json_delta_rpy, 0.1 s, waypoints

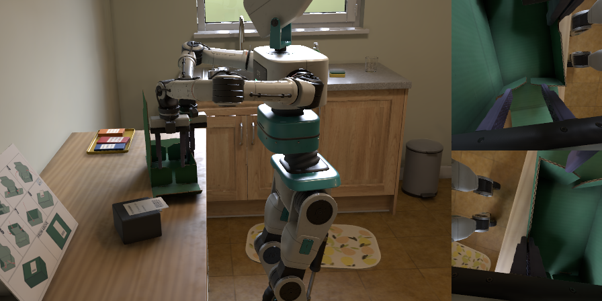R 400 -30 44, -1 0 -100, 100 2 -1, 3. L 479 119 83, 1 0 -100, -100 -1 -1, 65. Base. Camera 562 1748 727, -15 -93 -35, -98 17 -2

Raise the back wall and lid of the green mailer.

{"right": {"position": {"x": 1.4, "y": -0.6, "z": -7.7}, "rotation": {"roll": -0.3, "pitch": -0.5, "yaw": -1.0}, "grip": 0.00}, "left": {"position": {"x": 0.7, "y": -3.6, "z": -9.8}, "rotation": {"roll": -0.2, "pitch": 0.7, "yaw": -0.2}, "grip": 0.50}}
